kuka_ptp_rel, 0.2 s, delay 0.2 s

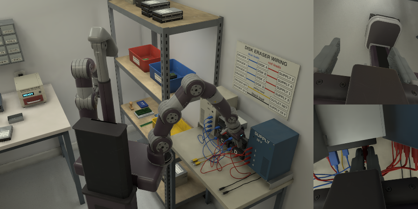R joints 59 18 11 111 16 20 -28, 298 -550 149, 25 -25 -94, -70 -71 0, 10. L joints 15 5 -12 132 0 54 -15, 323 257 241, 0 0 -100, 0 -100 0, 94. Torso joints 652. Base. Camera -995 -553 1138, 81 29 -51, 31 -95 -4

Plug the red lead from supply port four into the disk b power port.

R: GRIP(21.6)
